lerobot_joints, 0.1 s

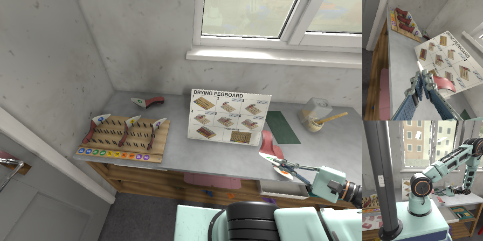R joints 89 51 16 112 41 72 -32, 308 -229 188, 60 71 -38, 63 -12 76, 3. Torso joints 409. Base. Head 6 49. Camera -2 143 763, 66 7 -75, 10 -99 0
{"j1.pos": 88.8, "j2.pos": 50.7, "j3.pos": 15.9, "j4.pos": 111.8, "j5.pos": 41.3, "j6.pos": 71.9, "j7.pos": -32.4, "grip.pos": 2, "t1.pos": 409.2, "forward.pos": 0.0, "left.pos": 0.0, "turn_left.pos": 0.0, "pan.pos": 5.8, "tilt.pos": 48.8}

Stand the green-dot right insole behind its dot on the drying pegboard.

{"j1.pos": 88.9, "j2.pos": 50.7, "j3.pos": 15.9, "j4.pos": 111.8, "j5.pos": 41.3, "j6.pos": 72.0, "j7.pos": -32.5, "grip.pos": 0, "t1.pos": 409.2, "forward.pos": 0.0, "left.pos": 33.6, "turn_left.pos": 0.0, "pan.pos": 5.6, "tilt.pos": 48.7}
